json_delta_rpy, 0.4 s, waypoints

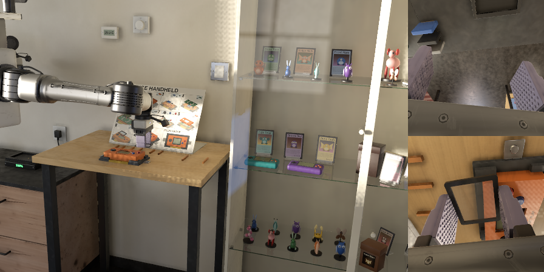R 475 -388 67, 0 -1 -100, -92 -40 0, 51. L 412 443 262, 0 0 -100, 0 -100 0, 94. Base. Camera -739 -1544 527, 79 56 -25, 58 -81 3

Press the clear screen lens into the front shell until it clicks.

{"right": {"position": {"x": -65.8, "y": 44.0, "z": -10.0}, "rotation": {"roll": 0.5, "pitch": 0.3, "yaw": -5.6}, "grip": 0.46}, "left": {"position": {"x": 0.0, "y": -0.1, "z": -0.1}}, "base": {"forward": 0.1, "left": -0.3, "turn_left": 0.0}}
